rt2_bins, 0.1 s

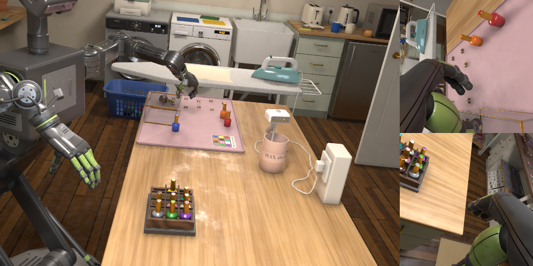R 386 -312 1058, 1 0 -100, 99 15 1, 96, tips 15 -12 123, 21 106 124, 4 106 125, -13 107 122, -28 104 102. L 284 609 976, -34 28 -90, -64 -77 1, 45, tips 15 -16 124, 24 -76 125, 6 -77 125, -10 -41 65, -22 -39 59. Base. Camera 969 -1081 1626, -30 86 -41, 92 38 11

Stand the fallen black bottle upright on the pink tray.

0 128 128 128 128 128 128 0 128 128 128 128 128 128 128 128 128 128 128 128 128 128 128 115 141 128 130 132 140 135 128 128 128 128 128 128 128 128 128 128 128 128 128 128 128 128 128 128
